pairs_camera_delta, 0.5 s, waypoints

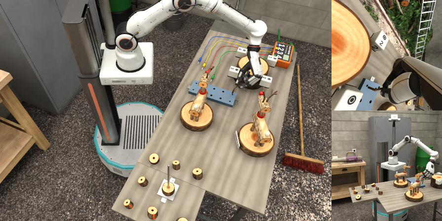R 411 -147 1436, -56 63 54, 66 73 -17, 0, tips 21 56 177, 23 78 178, 9 62 98, -14 57 87, -30 57 79. Base. Camera 2026, 0 -60 -80

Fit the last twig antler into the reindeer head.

position x=-91 y=-64 z=-46 rotation rx=+0.0 ry=-0.1 rz=+0.1 grip=+1 thumb thumb_x=+0 thumb_y=+9 thumb_z=-3 index index_x=+1 index_y=-9 index_z=-3 middle middle_x=+0 middle_y=+1 middle_z=-8 ring ring_x=-1 ring_y=+1 ring_z=-6 little little_x=-1 little_y=+2 little_z=-6 | base forward=+0 left=+0 turn_left=+0.0
